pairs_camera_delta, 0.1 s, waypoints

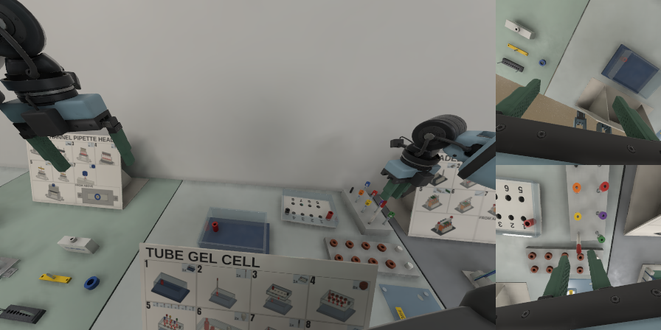R 434 91 502, 1 80 60, 99 -10 12, 28. L -302 -7 328, 0 80 60, 99 -10 13, 110. Base. Camera 1405, 0 -80 -60

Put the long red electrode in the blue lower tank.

R: position x=+0 y=+28 z=+24 rotation rx=-0.1 ry=+0.0 rz=+0.0 | L: position x=+0 y=+0 z=+0 rotation rx=-0.2 ry=+0.0 rz=+0.0 | base forward=+0 left=+0 turn_left=+0.0
